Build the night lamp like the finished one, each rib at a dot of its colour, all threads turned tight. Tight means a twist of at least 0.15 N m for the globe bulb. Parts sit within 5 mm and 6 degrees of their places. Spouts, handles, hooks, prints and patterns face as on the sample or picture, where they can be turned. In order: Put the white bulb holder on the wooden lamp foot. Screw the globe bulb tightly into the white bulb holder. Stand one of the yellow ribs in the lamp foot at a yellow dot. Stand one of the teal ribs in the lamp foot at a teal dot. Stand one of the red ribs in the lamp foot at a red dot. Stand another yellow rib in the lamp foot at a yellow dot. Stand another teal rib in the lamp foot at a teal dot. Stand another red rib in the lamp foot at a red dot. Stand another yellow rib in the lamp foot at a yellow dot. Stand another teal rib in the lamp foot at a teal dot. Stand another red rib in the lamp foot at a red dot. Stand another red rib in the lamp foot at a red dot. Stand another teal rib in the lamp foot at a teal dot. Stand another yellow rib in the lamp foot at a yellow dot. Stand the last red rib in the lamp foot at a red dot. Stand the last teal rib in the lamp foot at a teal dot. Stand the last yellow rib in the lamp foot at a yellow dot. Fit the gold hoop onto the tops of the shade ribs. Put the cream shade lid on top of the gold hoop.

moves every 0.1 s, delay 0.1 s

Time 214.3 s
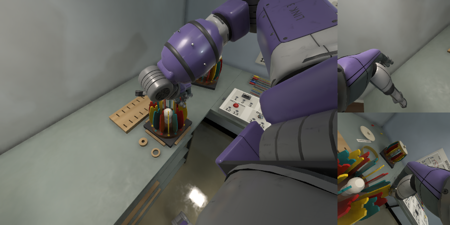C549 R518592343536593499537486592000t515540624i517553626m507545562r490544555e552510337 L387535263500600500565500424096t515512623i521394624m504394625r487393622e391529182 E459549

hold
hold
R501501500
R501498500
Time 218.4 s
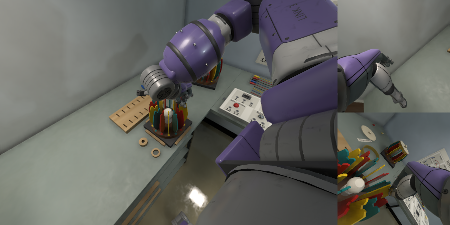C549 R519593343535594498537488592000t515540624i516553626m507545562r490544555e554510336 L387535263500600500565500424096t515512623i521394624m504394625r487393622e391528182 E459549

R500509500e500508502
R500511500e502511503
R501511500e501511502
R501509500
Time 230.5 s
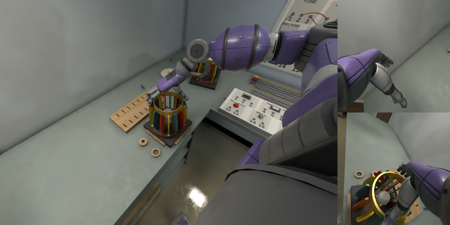C549 R502594347500600499401500483096t515466610i521626610m504625613r487624611e589529323 L387535263500600500565500424096t515512623i521394624m504394625r487393622e391529182 E459549

Rt499499498
hold
hold
hold
R500497500
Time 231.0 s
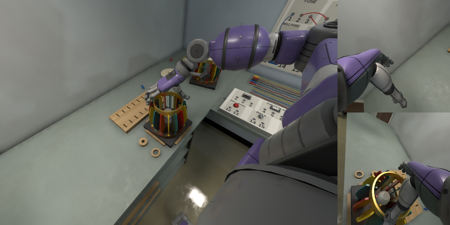C549 R502594347500600499401500483096t515464606i521630607m504630608r487631604e589529323 L387535263500600500565500424096t515512623i521394624m504394625r487393622e391529182 E459549

R500491500
R500484500
R500477501
R500478506499504500500t500505505i500494505m500495505r501494505
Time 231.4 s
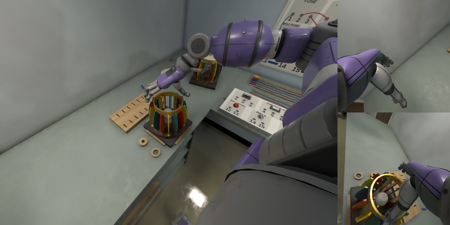C549 R502589347500600500401500483096t515464606i521630607m504630608r487631604e590529322 L387535263500600500565500424096t515512623i521394624m504394625r487393622e391529182 E459549

R500486515499510500500t500511509i500489509m500489509r501488510
R501495527500517500500t500511509i500488510m500488510r500487510
R501498539501524500500t501509507i500488509m500488509r500487509
R501499545500528500500t501506504i500487508m500488508r500487508
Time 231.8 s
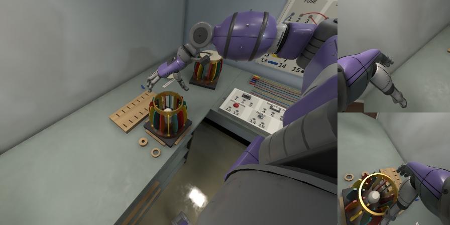C549 R502584356500600499400500502096t515474615i521619616m504619618r488619614e590528322 L387535263500600500565500424096t515512623i521394624m504394625r487393622e391529182 E459549

R501500548500530500500t500504502i500486507m500487506r500488506
R501501543501527500500t500504502i500487505m500487504r500488504
R500502534501522500500t500505503i500489503m500488502r500489501
R500505522501514500500t500508504i500492501m500489500r500488500
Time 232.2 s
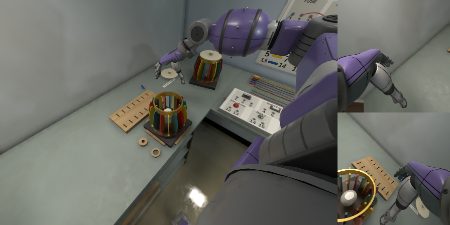C549 R502584375499600499409500542096t515481619i521602625m504603625r488603622e586528325 L387535263500600500565500424096t515512623i521394624m504394625r487393622e391529182 E459549

R500508511501507500500t500508504i500490500m500488500r500488500
R501508504501503500500t500511503i500488500m500488500r500488500
Rt500511502i500488500m500488500r500488500
R500501500t500509501i500488500m500488500r500488500
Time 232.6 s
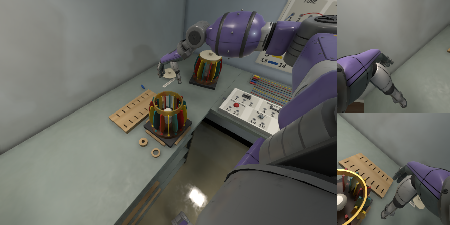C549 R502586379499600500414499551081t515492624i521589625m504588625r488588622e584528326 L387535263500600500565500424096t515512623i521394624m504394625r487393622e391529182 E459549

Rt500510500i500489500m500489500r500494500e499496501
Rt500512500i500495500m500495500r500495500
Rt500512500i500496500m500497500r500496500
Rt500512500
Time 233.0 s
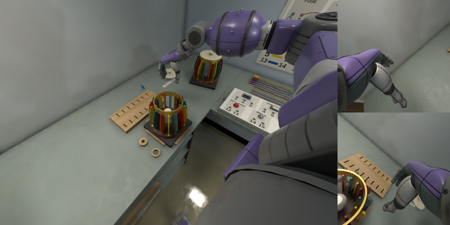C549 R502586379499600500414499551056t515505624i521577625m504577625r488579622e584527326 L387535263500600500565500424096t515512623i521394624m504394625r487393622e391529182 E459549

Rt500501500i500499500
Rt500505500i500496500m500497500 B500498501
Ri500499500m500499500 B502495502
Rt500506500 B503491503
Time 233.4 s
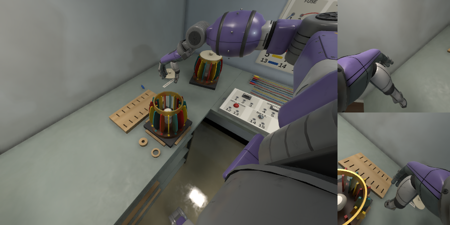C549 R502586379499600500414499551047t515513624i521574625m504575625r488576622e584527326 L387535263500600500565500424096t515512623i521394624m504394625r487393622e391529182 E459549

Rt500503500i500500499 B505486505
Rt500503500i500501500m500501500 B506481507
B507477509
B509473510
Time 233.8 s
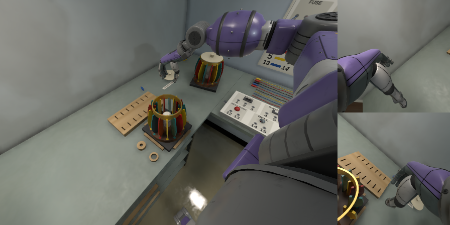C549 R502586379499600500414499551042t515517624i521575625m504575625r488576622e584527325 L387535263500600500565500424096t515512623i521394624m504394625r487393622e390529182 E459549

B510470511
B510468512
B511466513
B512464514
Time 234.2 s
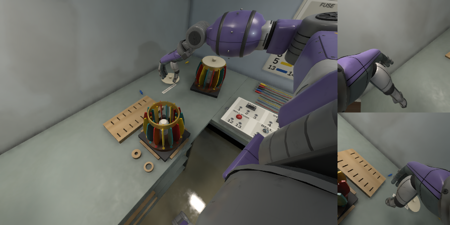C549 R502586379499600500414499551042t515518624i521575625m504576625r488576622e584527324 L387535263500600500565500424096t515512623i521394624m504394625r487393622e390529181 E459549

B512463514
B513462514
B512464513
B512464514
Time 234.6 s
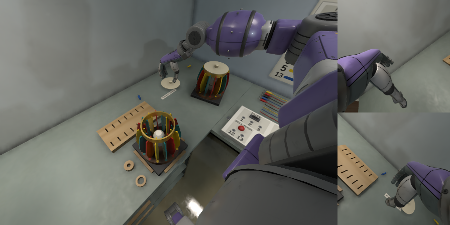C549 R502586379499600500414499551042t515518624i521575625m504576625r488576622e583527324 L387535263500600500565500424096t515512623i521394624m504394625r487393622e389529181 E459549

B511465513
B511467513
B510470512
B509472510
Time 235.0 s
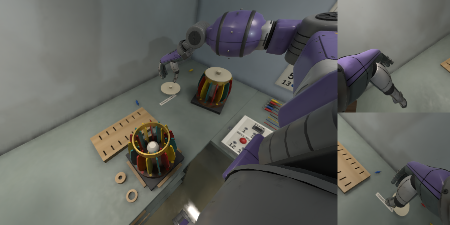C549 R502586379499600500414499551042t515518624i521575625m504576625r488576622e584527324 L387535263500600500565500424096t515512623i521394624m504394625r487393622e390528181 E459549

B508476509
B507479508
B505483506
B504488504
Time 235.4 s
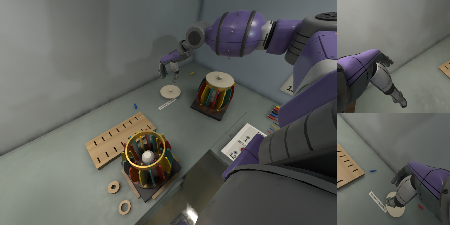C549 R502586379499600500414499551042t515518624i521575625m504576625r488576622e584527325 L387535263500600500565500424096t515512623i521394624m504394625r487393622e390528181 E459549

B503493503
hold
hold
hold
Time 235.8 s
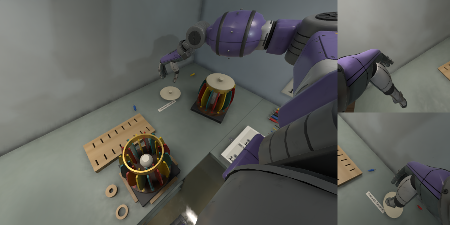C549 R502586379499600500414499551042t515518624i521575625m504576625r488576622e584527326 L387535263500600500565500424096t515512623i521394624m504394625r487393622e391528182 E459549

hold
hold
hold
hold
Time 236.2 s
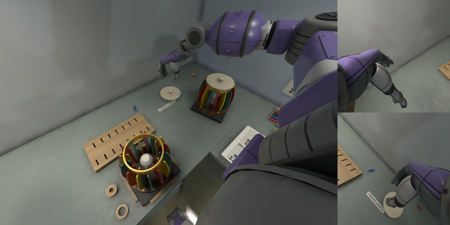C549 R502586379499600500414499551042t515518624i521575625m504576625r488576622e584527326 L387535263500600500565500424096t515512623i521394624m504394625r487393622e391528182 E459549

hold
R500494500
R500487503500502500500
R501476510500507500500
R501469518500512500500
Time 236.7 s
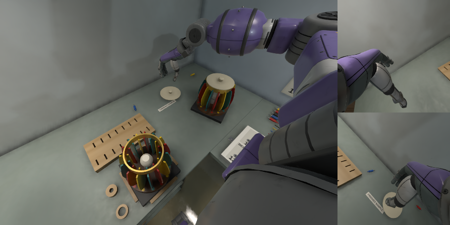C549 R502584380499600500415499552042t515518624i521575625m504576625r488576622e584526326 L387535263500600500565500424096t515512623i521394624m504394625r487393622e391528182 E459549

R502471530500520500500
R503480540500527499500
R503490545500530499500
R502498545500530500500
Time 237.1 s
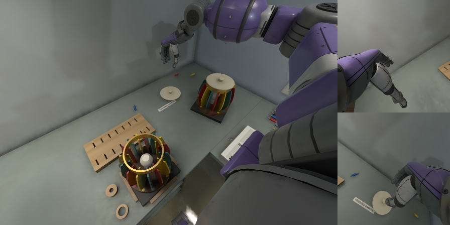C549 R503572392500600500433500574042t515518624i521575625m504576625r488576622e579523329 L387535263500600500565500424096t515512623i521394624m504394625r487393622e391529182 E459549

R502507537500525500500e473494512
R502516528501519500500
R501527517501511500500
R501537507501505499500
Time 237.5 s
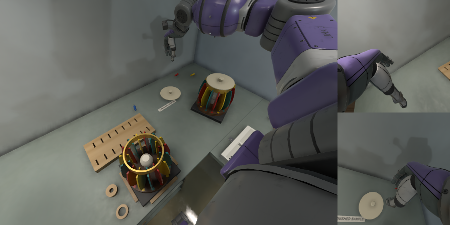C549 R504574408499600499465500594042t515518624i521575625m504576625r488576622e568521334 L387535263500600500565500424096t515512623i521394624m504394625r487393622e391528182 E459549

R501543503
R500545501
R500546500
R500547499e490513503
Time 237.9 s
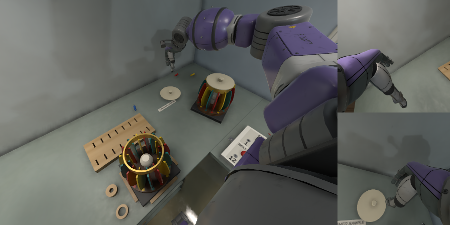C549 R504592410500600500469500595042t515518624i521575625m504576625r488576622e565527336 L387535263500600500565500424096t515512623i521394624m504394625r487393622e391528182 E459549

R500546500
R500544500
R500541499
R500534500
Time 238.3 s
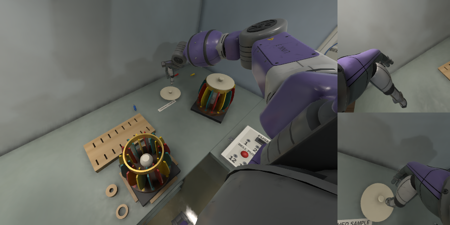C549 R504612410500600500469500595042t515518624i521575625m504576625r488576622e560534337 L387535263500600500565500424096t515512623i521394624m504394625r487393622e391529182 E459549

R500524500
R500514500
R500506500
R500502500
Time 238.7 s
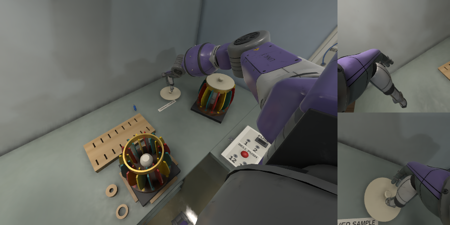C549 R504624410500600500469500595042t515518624i521575625m504576625r488576622e556540337 L387535263500600500565500424096t515512623i521394624m504394625r487393622e391529182 E459549

hold
hold
hold
R500505500
R501509500
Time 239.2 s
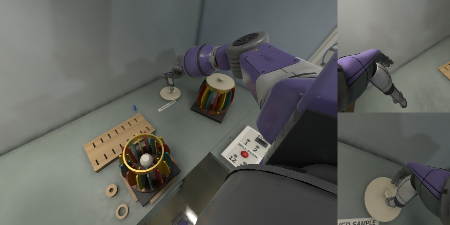C549 R504624410500600500469500595042t515518624i521575625m504576625r488576622e556540337 L387535263500600500565500424096t515512623i521394624m504394625r487393622e391529182 E459549

R501513500
R500514500t500503500i500497500m500497500r500497500
R500513500t500505500i500495500m500495500r500495500
R500509500i500495500m500495500r500495500
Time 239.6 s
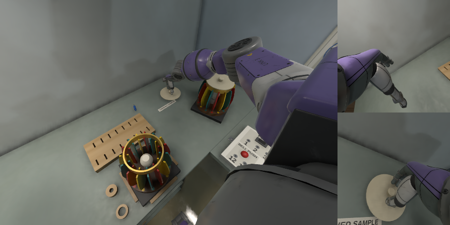C549 R505630410500600500469500595039t515519624i521574625m504574625r488574622e554543337 L387535263500600500565500424096t515512623i521394624m504394625r487393622e391529182 E459549

R500504500t500505500i500495500m500495500r500495500
Rt500504500i500495500m500495500r500495500
Rt500504500i500495500m500495500r500495500
Rt500505500i500495500m500495500r500495500
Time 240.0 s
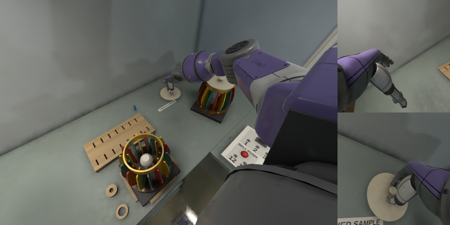C549 R505632410500600500469500595027t516525625i521567625m504568625r488568622e553545337 L387535263500600500565500424096t515512623i521394624m504394625r487393622e391529182 E459549

Rt499505500i500495500m500495500r500495500
Rt499505500i500495500m500495500r500495500
Rt500505500i500494500m500494500r500495500
Rt500500499i500499500m500494500r500495500
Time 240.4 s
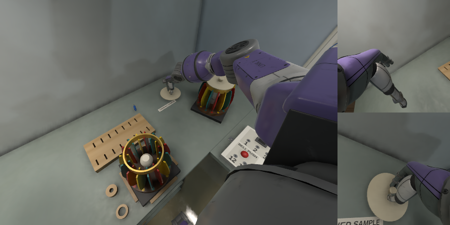C549 R505632410500600500469500595018t515529625i521562626m504562626r488562622e553545337 L387535263500600500565500424096t515512623i521394624m504394625r487393622e391529182 E459549

Rt501509497i500496498m500498498r500495500
Rt502518495i499492497m501497498
Rt501518495
R500500500m500496498
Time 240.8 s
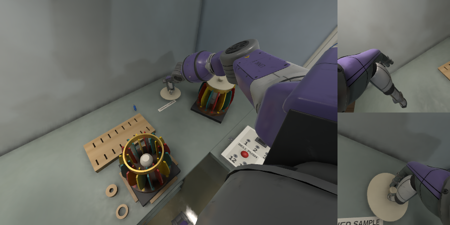C549 R505632410500600500469500595015t516531624i521562625m504561626r488556622e553545337 L387535263500600500565500424096t515512623i521394624m504394625r487393622e391529182 E459549

Ri500490497m500495498
hold
hold
R500494500t500516495i499490496e501493501
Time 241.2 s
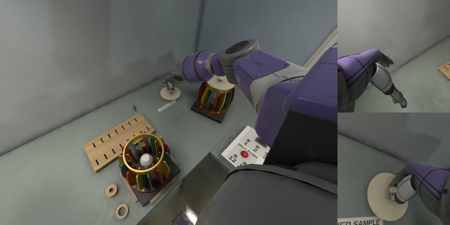C549 R505632410500600500469500595014t516532624i521561626m504561625r488556622e553545337 L387535263500600500565500424096t515512623i521394624m504394625r487393622e391529182 E459549

R500486500m501494498
R500474498i499489496
R499463495499497500500t501517494m500494497
R498453487500491500500t502519494i499488497m500493497
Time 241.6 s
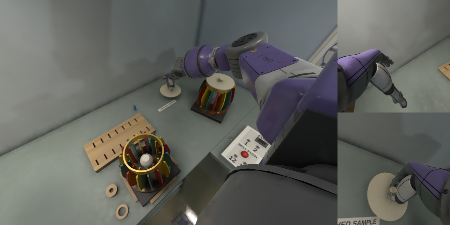C549 R505623409500600500469500595014t515532624i521561625m504561626r488556622e556540337 L387535263500600500565500424096t515512623i521394624m504394625r487393622e391529182 E459549

R496447476500485500500t502520493i499488496
R493445462499477500500i499487496e539475488
R491446453499471500500e538479485
R490446448499468500500
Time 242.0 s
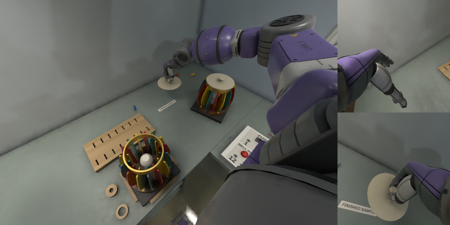C549 R502601397500600500444500583014t515532624i521561626m504561625r488556622e570530334 L387535263500600500565500424096t515512623i521394624m504394625r487393622e391529182 E459549

R490450446499467500500
R490460446499467500500
R490469445499466500500
R490483447499466500500
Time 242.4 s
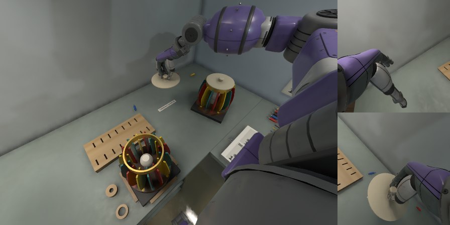C549 R498581374500600501412500547014t515532624i521562626m504561625r488556622e583526327 L387535263500600500565500424096t515512623i521394624m504394625r487393622e391529182 E459549

R489492445499465500500
R490499446499466500500
R489500446499466500500
R489501446499467500500
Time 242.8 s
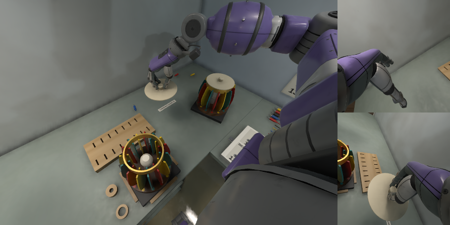C549 R494578350500600501400500498014t515532624i521562626m504561625r488556622e586526325 L387535263500600500565500424096t515512623i521394624m504394625r487393622e391529182 E459549

R489501445499466500500t500519494e490495507
R490500446499466500500
R490500447499467499500
R489501446499466499500
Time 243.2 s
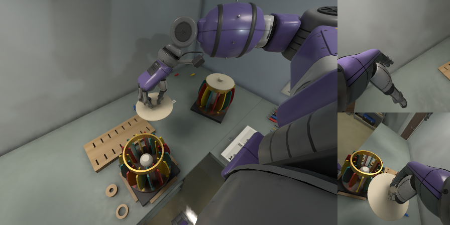C549 R490578327500600501414500450014t515532624i521561626m504561625r488556622e582525327 L387535263500600500565500424096t515512623i521394624m504394625r487393622e391529182 E459549

R489500447499467500500
R490500447499467500500e466494515
R491500451499470500500e463493514
R493502460499476500500
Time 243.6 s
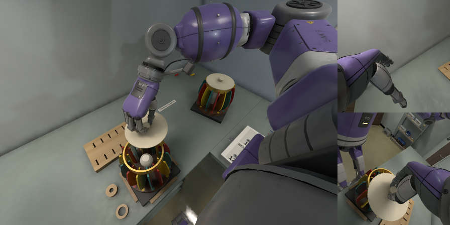C549 R485578304500600501448500415014t515532624i521561626m504561625r488556622e570523334 L387535263500600500565500424096t515512623i521394624m504394625r487393622e391529182 E459549

R495504471499482500500
R497506484500490500500
R499508493500496500500
R500505499
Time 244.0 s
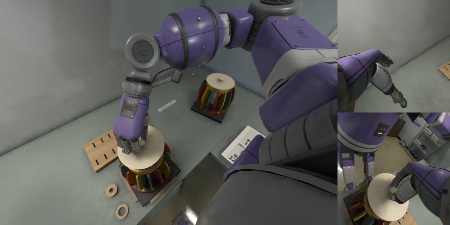C549 R483580293500600501469501405014t515532624i521561626m504561625r488556622e558522337 L387535263500600500565500424096t515512623i521394624m504394625r487393622e391528182 E459549

hold
hold
R500500500
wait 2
R500503500
R500507501499500500500
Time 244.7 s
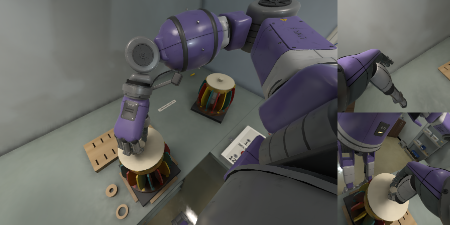C549 R483581293500600500469500405014t515532624i521561626m504561625r488556622e557523337 L387535263500600500565500424096t515512623i521394624m504394625r487393622e391528182 E459549

R500511501498500500500
R500514501
R500513501
R501510501
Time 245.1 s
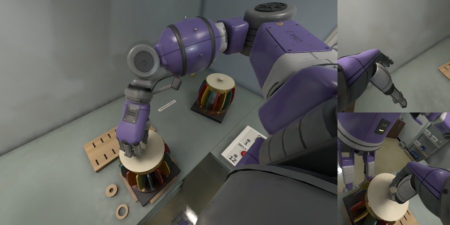C549 R483585293500600498469498405014t515532624i521561626m504561625r488556622e557526338 L387535263500600500565500424096t515512623i521394624m504394625r487393622e391528182 E459549

R500507500
R500505500
hold
hold
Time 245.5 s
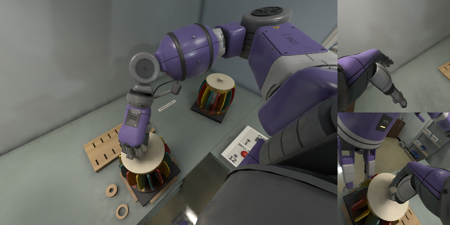C549 R483588293500600498469498405014t515532624i521561626m504561625r488556622e557527338 L387535263500600500565500424096t515512623i521394624m504394625r487393622e391528182 E459549

Rt501510497i500493498m500496498
R500500500t501500500i500499500m500499500
R500499500t500499500i500501500m500501500r500501500
R500498500t500499500i500502500m500502500r500502500
R500493500t500499500i500502500m500503500r500503500
R500485500t500498500i500503500m500503500r500504500e501491499
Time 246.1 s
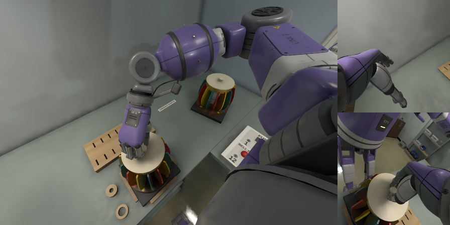C549 R484588293500600498469498405018t515530625i521563626m503563626r488557622e557527338 L387535263500600500565500424096t515512623i521394624m504394625r487393622e391528182 E459549

R500473500t500492500i500508500m500508500r500511500e503486499
R500462500t500487500i500512500m500512500r500516500e505484499
R500453500499500500500t500484500i500516500m501516500r500519500e503482498
R501447500t500483500i500517500m501517500r500521500e503481497
